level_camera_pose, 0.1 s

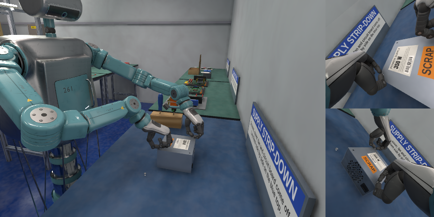R 2 416 685, 9 100 0, 99 -9 6, 0, tips 17 34 106, 19 53 107, 7 43 69. L 149 414 780, 6 100 -7, -66 9 75, 0, tips 17 -35 106, 19 -53 108, 7 -44 68. Base. Camera 500, 1 33 94, 100 -2 0
R501604421509600500599491506000t500500500i500500500m500500500 L537604445506600493434509575000t500500500i500500500m500500500 B500500500

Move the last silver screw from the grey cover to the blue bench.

R501604421509600501598491518000t501502499i500498499m500500499 L537604445507600494426509567000t500499499i500503499
